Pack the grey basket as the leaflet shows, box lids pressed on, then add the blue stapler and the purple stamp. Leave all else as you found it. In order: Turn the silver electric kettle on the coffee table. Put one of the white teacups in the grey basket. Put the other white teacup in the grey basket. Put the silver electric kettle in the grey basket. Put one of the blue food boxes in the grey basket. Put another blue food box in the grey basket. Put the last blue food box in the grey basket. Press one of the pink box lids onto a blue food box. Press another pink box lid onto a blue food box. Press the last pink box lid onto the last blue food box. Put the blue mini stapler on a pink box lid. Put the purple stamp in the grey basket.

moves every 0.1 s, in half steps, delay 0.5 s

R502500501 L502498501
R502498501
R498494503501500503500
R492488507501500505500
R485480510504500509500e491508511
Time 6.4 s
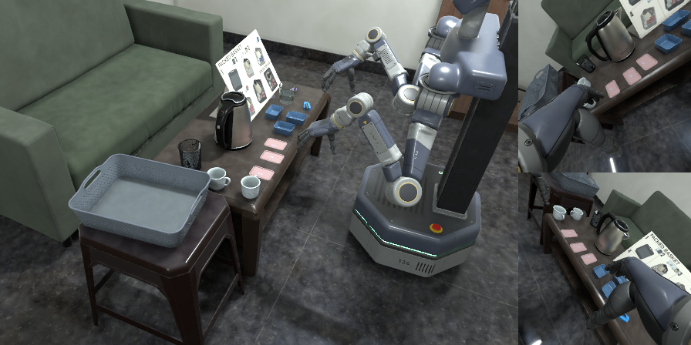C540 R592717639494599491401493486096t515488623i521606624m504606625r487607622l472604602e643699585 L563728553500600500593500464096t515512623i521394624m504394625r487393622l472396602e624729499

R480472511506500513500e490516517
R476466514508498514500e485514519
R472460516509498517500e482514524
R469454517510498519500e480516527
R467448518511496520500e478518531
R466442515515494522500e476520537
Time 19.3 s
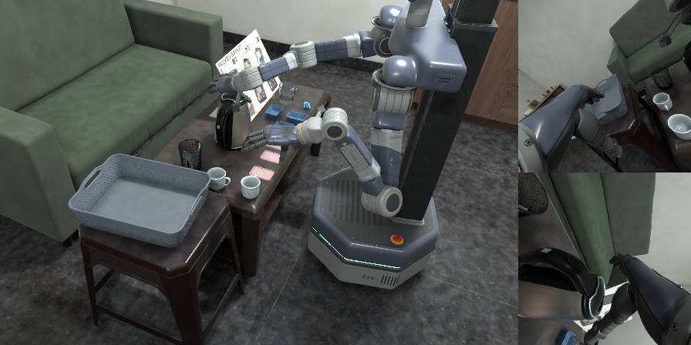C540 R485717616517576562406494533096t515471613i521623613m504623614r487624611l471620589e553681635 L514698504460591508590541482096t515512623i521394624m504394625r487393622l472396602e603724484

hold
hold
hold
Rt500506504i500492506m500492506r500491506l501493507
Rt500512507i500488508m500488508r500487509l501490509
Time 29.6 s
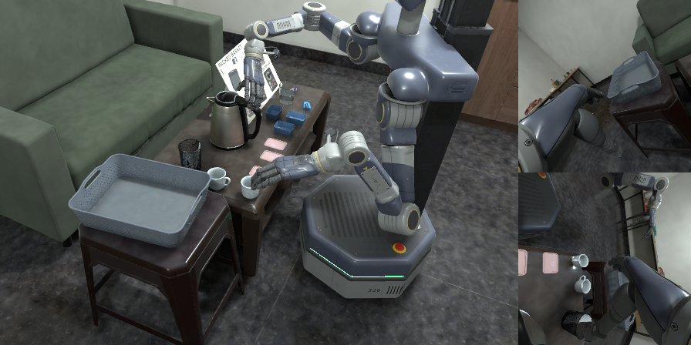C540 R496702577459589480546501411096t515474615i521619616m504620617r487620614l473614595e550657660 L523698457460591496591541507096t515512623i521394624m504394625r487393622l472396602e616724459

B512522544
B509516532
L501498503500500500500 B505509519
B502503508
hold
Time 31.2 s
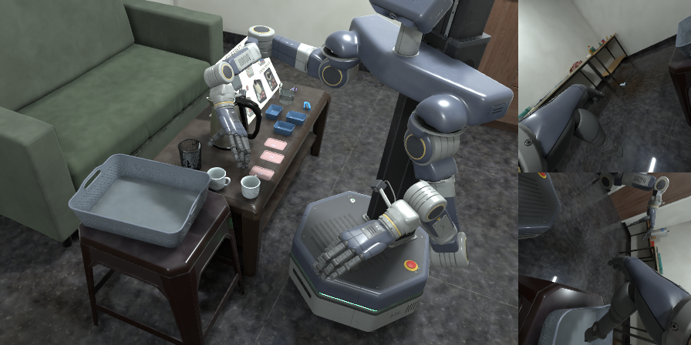C540 R486702505468589467573501432096t515474615i521619616m504620617r487620614l472614595e511657607 L553698402463591483583541538096t515512623i521394624m504394625r487393622l472396602e637724437

Re501562475
Re501542482
hold
hold
hold
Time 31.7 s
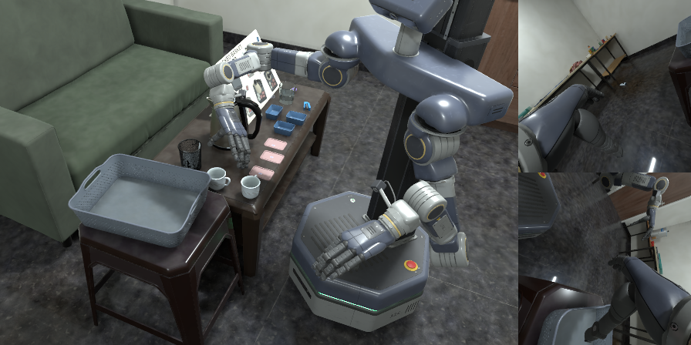C540 R486702505468589467573501432096t515474615i521619616m504620617r487620614l472614595e511675604 L553698401463591483583541538096t515512623i521394624m504394625r487393622l472396602e637724437

Rt500501501i500498501m500499500r500499500
Rt500505503i501495504m501496502r500481505l499499501
Rt501509506i502490507m502492506r500441495l502465512
Rt502511506i502488507m502489507r502426470l505433497
Rt503509505i502491505m501490506r503442453l507430467
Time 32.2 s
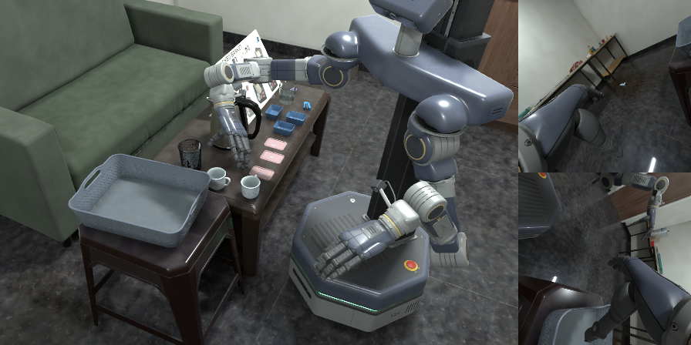C540 R486702505468589467573501432096t515474615i521619616m504620617r487620614l472614595e512681602 L553698401463591483583541538096t515512623i521394624m504394625r487393622l472396602e637724436

Rt500506502r502477459l505459456
Rr501495478
Rt498501500l500499490
R502500501t499506502i500497501m500498500r500499496l501500495
R508508514503502499500t499511502i500490501m500489500
R517518531504504498500t500510501i500490500m500488500
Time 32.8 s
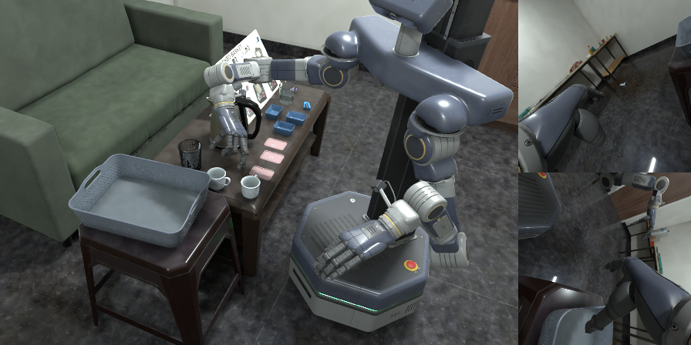C540 R486702505468589467573501432096t517486622i524607624m506608625r490542581l478542582e511680602 L553698401463591483583541538096t515512623i521394624m504394625r487393622l472396602e637724436

R528532548508508493500t500505500i500498499m500495500l500500499
R535544559515514490500t500503500i500499499m500496500l500500499
R537552563515518490500t500504501i500499500m500497500e547516546
R537558563511520488500t500502500i500498500m500499500e556522546
R536562562510520487500t500505500i500497500m500499500e561528542
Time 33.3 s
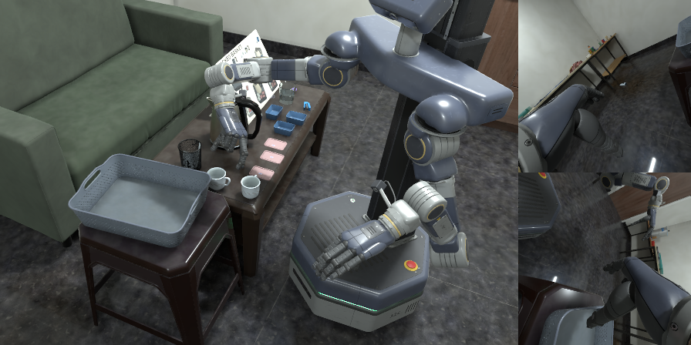C540 R487704507468589469573502431089t515495625i524597626m506600625r490540566l479539561e514682605 L553698401463591483583541538096t515512623i521394624m504394625r487393622l472396602e637724436

R533564558508518486500t500498499i500499500e564530537
R528566551510518483500t500498500i500501500e555528525
R524568546510518478500i500501500e542522515
R518566536512516475500t500499500
R512562528513512473500
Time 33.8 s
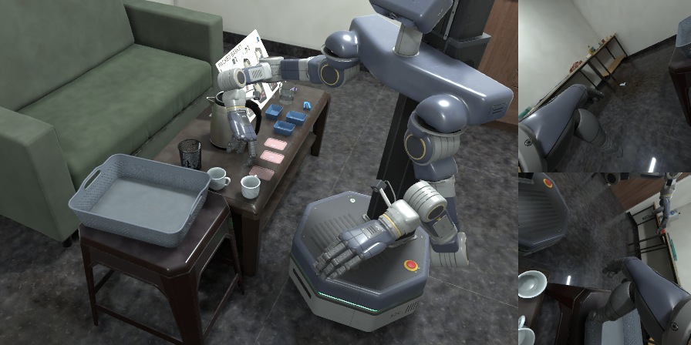C540 R497718524473595483561503421078t515501625i524594625m506594625r490540566l479539560e528688617 L554698402463591483583541538096t515512623i521394624m504394625r487393622l472396602e637724436

R507556516510508478500
R504548509505506487500
R502530504
hold
R500500500500500500500
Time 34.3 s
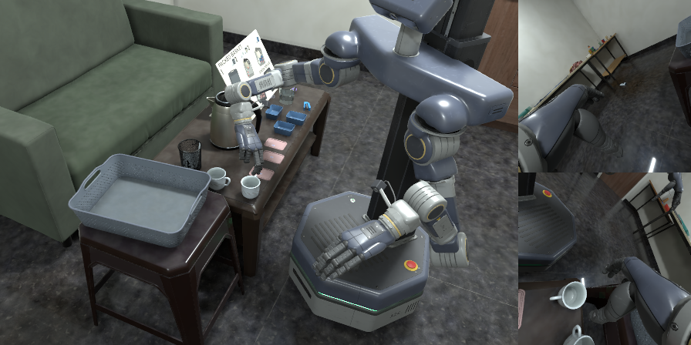C540 R504737537491600496548501412079t515500625i524593625m506594625r490540566l479539560e538695621 L554698402463591483583541538096t515512623i521394624m504394625r487393622l472396602e637724436

hold
hold
R502514501
R502532501e504506498
R502544501
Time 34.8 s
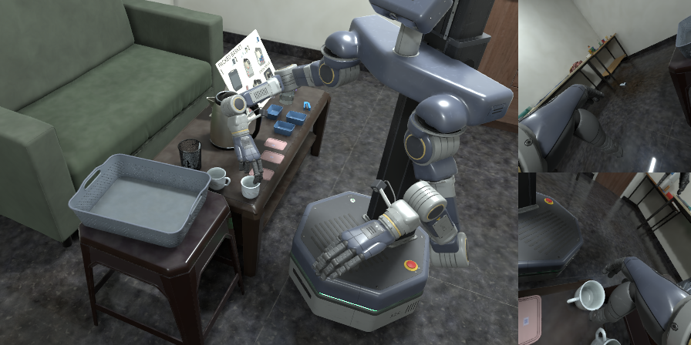C540 R505746539500600500545500411079t515500624i524593625m506594625r490540566l479539560e539697619 L553698402463591483583541538096t515512623i521394624m504394625r487393622l472396602e637724436

R500548500
R502542501
R502530501
R503516499
R500506500
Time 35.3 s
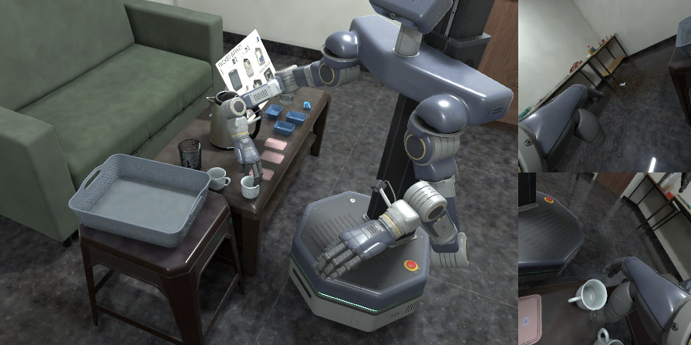C540 R505751539500600500545500411079t515500624i524593625m506594625r490540566l479539560e540699619 L553698402463591483583541538096t515512623i521394624m504394625r487393622l472396602e637724436

hold
hold
Rt500502500i500497500m501498500
Rt500510500i500489500m501489500
Rt500512500i500488500m500488500
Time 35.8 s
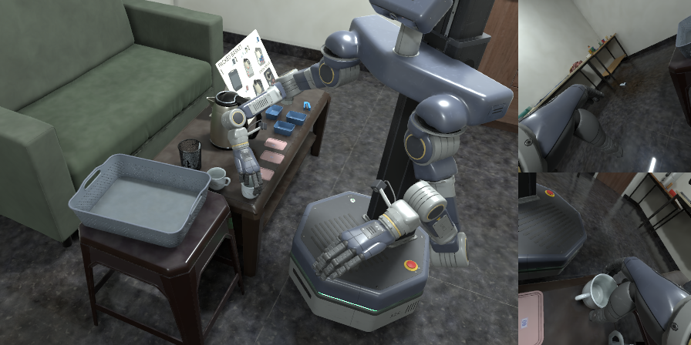C540 R505760539500600500545500411079t515500624i524593625m506594625r490540566l479539560e541702617 L553698402463591483583541538096t515512623i521394624m504394625r487393622l472396602e637724436

Rt500511500i500495500m500490500
Rt500498500m500499500
Rt500506500i500497500m500497499r500500499
Rt500514499i499492499m500493498r500500497l500500497
Rt501523498i499489499m500490498l501500497
Rr500500497
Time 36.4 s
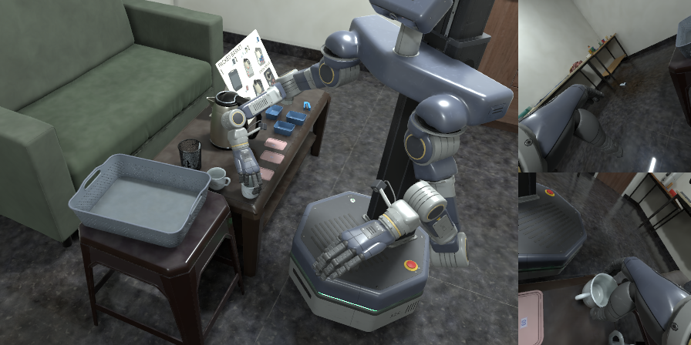C540 R505760539500600500545500411062t515507625i524584625m506584626r490540566l479539560e541702617 L553698402463591483583541538096t515512623i521394624m504394625r487393622l472396602e637724436

Rt501523497i499488499m500488498r500500497l501501497
hold
Rr500500497
Rr500501497l500500498
R502496501
R502482501t502523497r500501497l500501498
R500462500
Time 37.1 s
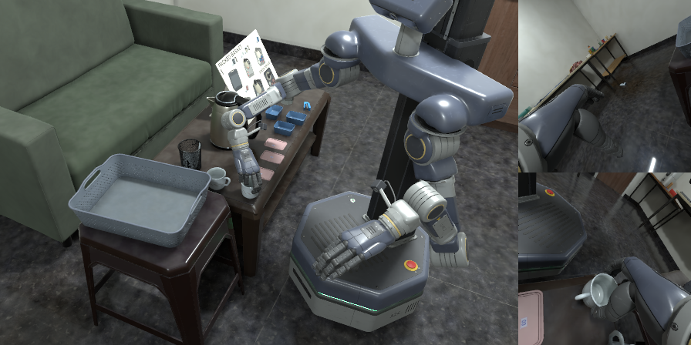C540 R505760539500600500545500411059t515509624i524583625m506583625r490540561l479540555e541702617 L553698402463591483583541538096t515512623i521394624m504394625r487393622l472396602e637724436

R499438497499506502500e492474514
R497416494499512502500r500501499l500501498
R492410491498522503500
R489414487497530505500
R486422480496534507500r500501499
R482428476495536509500e495480509
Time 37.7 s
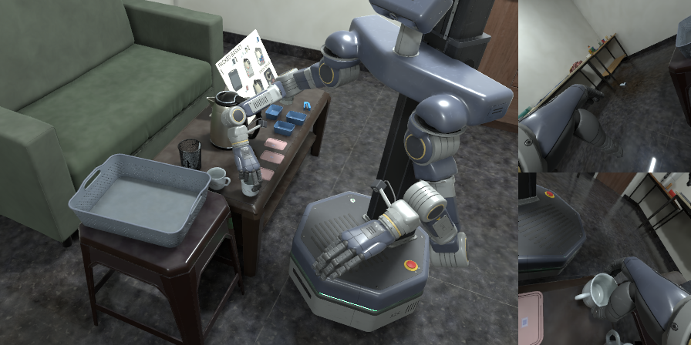C540 R505754539500600500544500410059t515509624i524583625m506583625r490541557l478541552e540699619 L553698402463591483583541538096t515512623i521394624m504394625r487393622l472396602e637724436

R478432474493536508500e490480506
R476436470492536507500e484484500
R472440465493536505500e474484497
R469442461493536505500e467482490
R466446459491536504500e461480484
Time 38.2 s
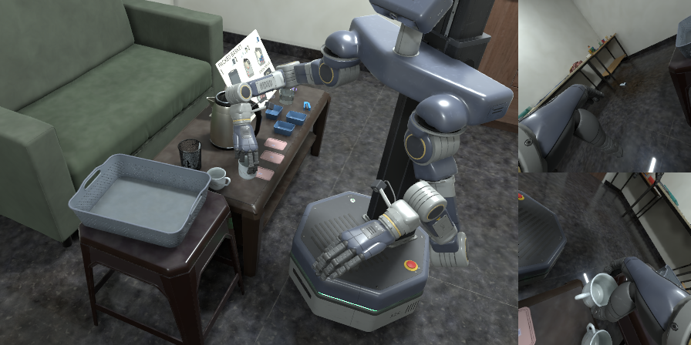C540 R502731535494600498520499402059t515509624i524583625m506583625r490542556l478542551e540693622 L553698402463591483583541538096t515512623i521394624m504394625r487393622l472396602e637724437

R465450457492536502500
R461454455493536500500
R458458453493538500500
R457460450491538499500
R457462447492536498500
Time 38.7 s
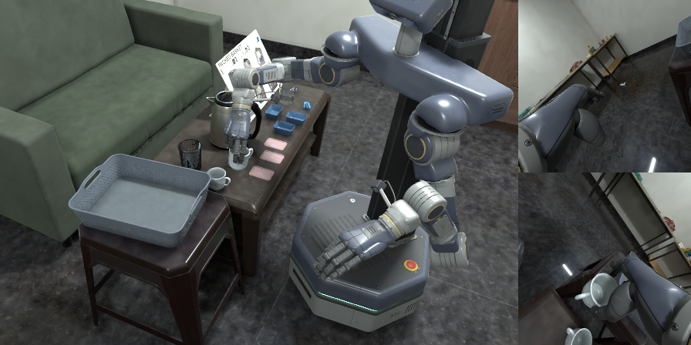C540 R493714525487599494486492401059t515509624i524583625m506583625r490542556l478542551e532688620 L553698402463591483583541538096t515512623i521394624m504394625r487393622l472396602e637724437

R457468447492536498500e447472444
R456472445492536498500e451472442
R454476444492538498500e454476436
R454480444492538498500e457478427
R454482444495536497500e461478424
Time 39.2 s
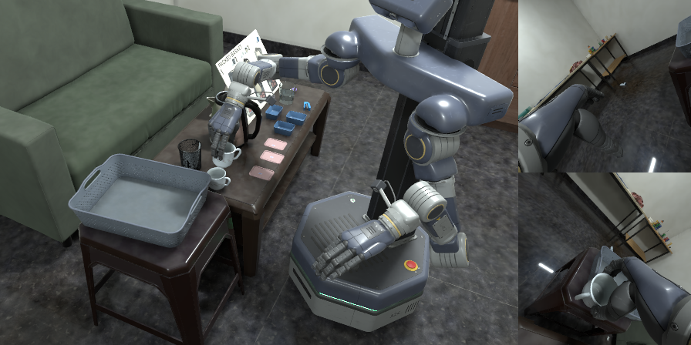C540 R481702512485599492452486413059t515509624i524583625m506583625r490542556l478542551e516681609 L553698402463591483583541538096t515512623i521394624m504394625r487393622l472396602e637724436

R452486443496536495500e465476417
R452492443498536492500e470478411
R452496443499536490500e477478408
R452502443501536491500t500523497r499501500e483476405
R451508444503534490500e490474404
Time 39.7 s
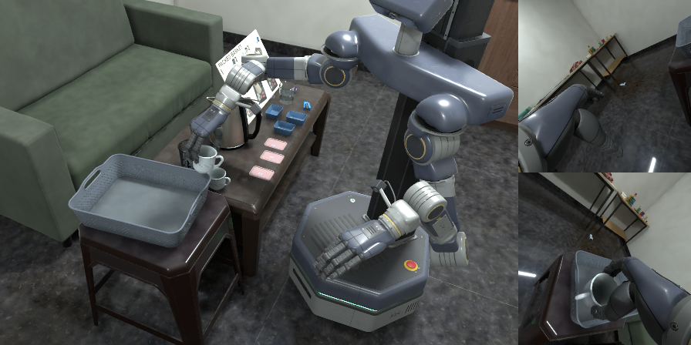C540 R468696496485598491425483436059t515509624i524583625m506583625r490542556l478542551e504673590 L553698401463591483583541538096t515512623i521394624m504394625r487393622l472396602e637724437

R453514445503534490500
R455522446503536490500
R459540451504532493500
R461556455504528493500
R473558471505520496500
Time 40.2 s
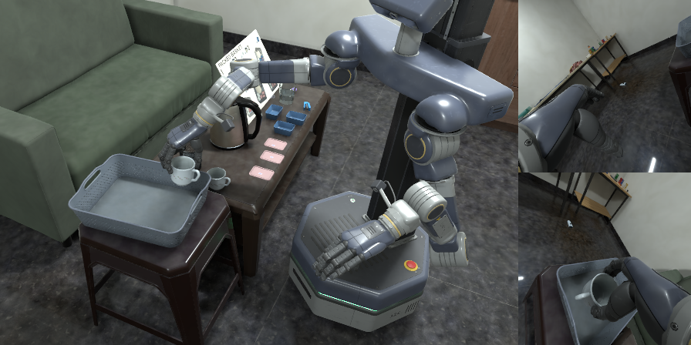C540 R455695479492599494406490466059t515509624i524583625m506583625r490543556l478542551e498667564 L553698401463591483583541538096t515512623i521394624m504394625r487393622l472396602e637724437

R487552486503510499500
R494532499
R498510503
hold
hold
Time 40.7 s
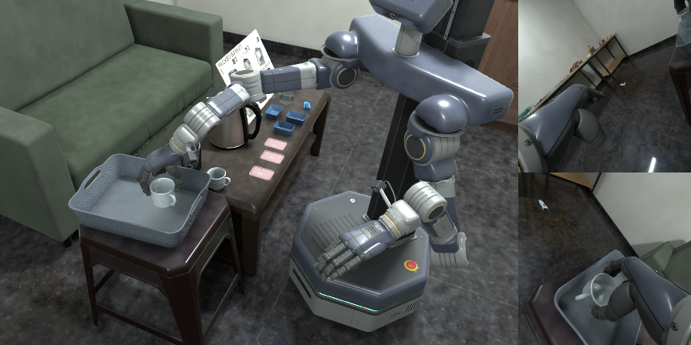C540 R443706465500600500400500495059t515509624i524583625m506583625r489543556l478542551e503666537 L554698401463591483583540538096t515512623i521394624m504394625r487393622l472396602e637724437

R500522500500496500500
R500546500500494500500
R500564500500494500500e503526502
R499568502t502523497e506528501
R499560502497498501500e505528496
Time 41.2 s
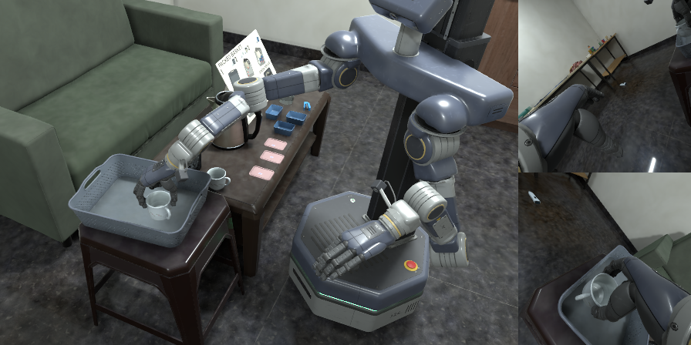C540 R442712464500600501400500498059t515509624i524583625m506583625r489543556l478542551e503667536 L554698401463591483583541538096t515512623i521394624m504394625r487393622l472396602e637724437

R500548500e506522494
R502536501
R502526501500500500500
R501514503
hold
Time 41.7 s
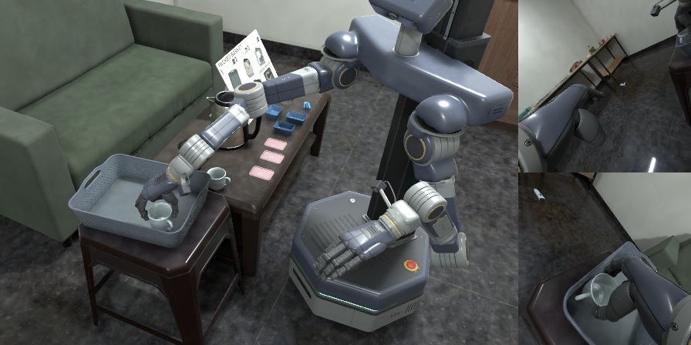C540 R441727464500600501400500494059t515509624i524583625m506583625r489543556l478542551e505675536 L554698401463591483583541538096t515512623i521394624m504394625r487393622l472396602e637724437

hold
hold
hold
hold
Rt502519499i499490500m500490499
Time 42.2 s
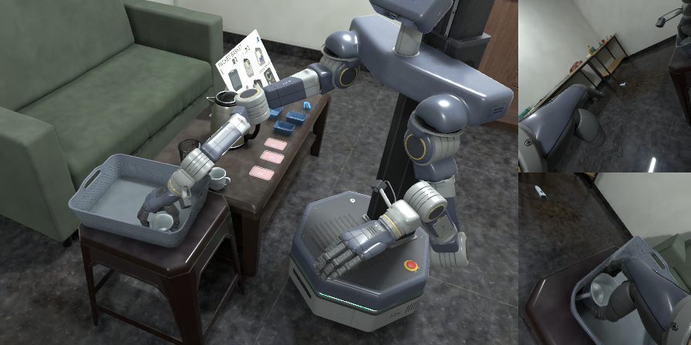C540 R441734464500600500400500494059t515509624i524583625m506583625r489543556l478542551e506677536 L554698401463591483583541538096t515512623i521394624m504394625r487393622l472396602e637724437

Rt501508500i500496500m500496500
Rt500499500i500501500m500501500
Rt500498500i500502500m500502500
Rt500497500i500503500m500503500
Rt500497500i500504500m500504500
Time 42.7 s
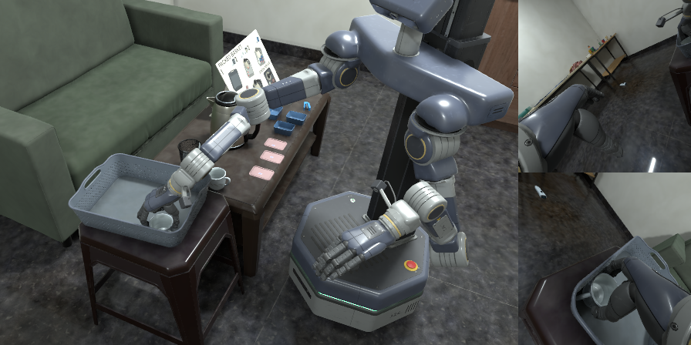C540 R441734464500600500400500494059t514509624i524583625m506583625r489543556l478542551e506677536 L554698401463591483583541538096t515512623i521394624m504394625r487393622l472396602e637724437

Rt501495500i500506500m500506500r500498503l500499503
Rt501497500m500504500r501497504
Rr500498506l501498506
Rl501499503
Rr500500503l500500502
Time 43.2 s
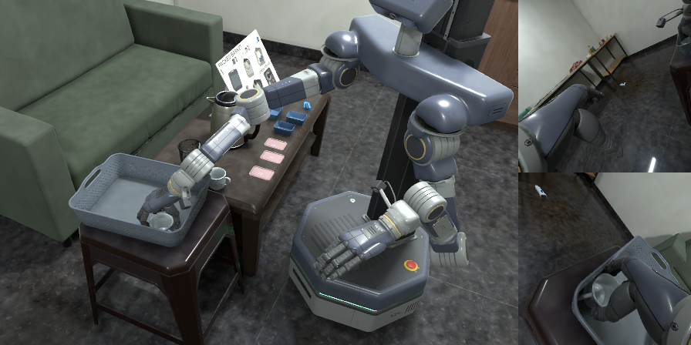C540 R441735464500600500400500494066t514505624i524586625m506587625r489543556l478542551e506678536 L553698401463591483583540538096t515512623i521394624m504394625r487393622l472396602e637724437

Rr500500502l500500502
Rr500500502
Rr500500502
Rr500500502l500500502
R502496501r500500502
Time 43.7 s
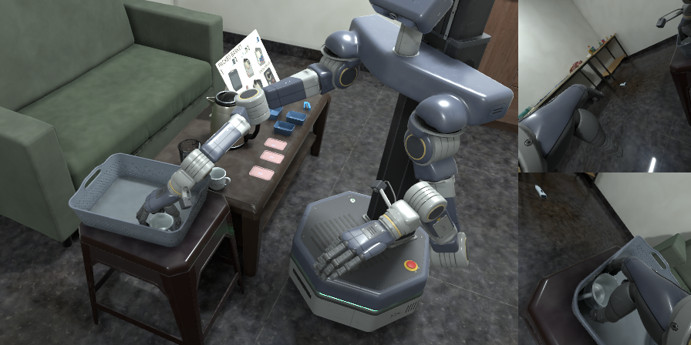C540 R441735464500600500400500494074t515502624i524591625m506591625r490540563l478540556e506678536 L554698401463591483583541538096t515512623i521394624m504394625r487393622l472396602e637724437

R502478501l501500501
R501454503
R506430510499498502500l501499501
R511414520497494505500
R518422540496488511500e473482579
R526444559494482518500e476496606
R534464573493478519500e486510624
R538476582492476521500
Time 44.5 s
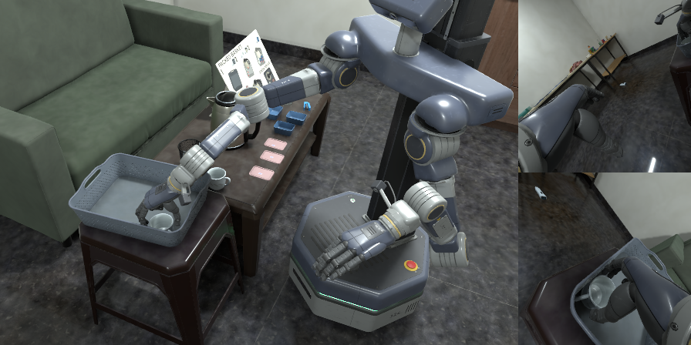C540 R441728464500600500400500493074t515502624i524591625m506591625r490540566l479540559e504674538 L554698401463591483583541538096t515512623i521394624m504394625r487393622l472396602e637724437

R540488590494474522500
R545500595498472520500
R546508596503472515500e542520628
R545512595507472511500e549508618
R543518594510472506500e557502609
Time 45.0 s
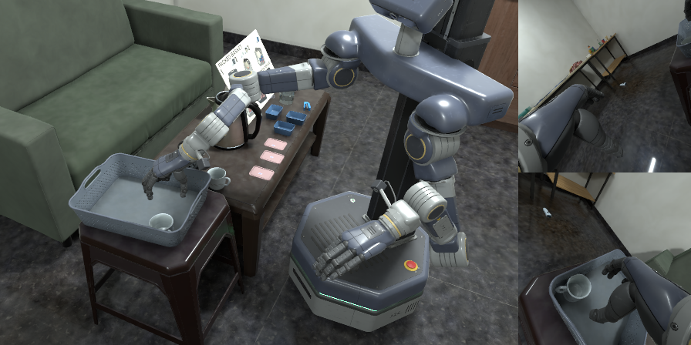C540 R448711478485599494404484479074t515502624i524591625m506591625r490540566l479539560e499674568 L554698401463591483583541538096t515512623i521394624m504394625r487393622l472396602e637724437

R541524593511472504500e566496602
R541530593513474505500e573490597
R539534592514474504500
R537538588514472499500
R535542587514472496500
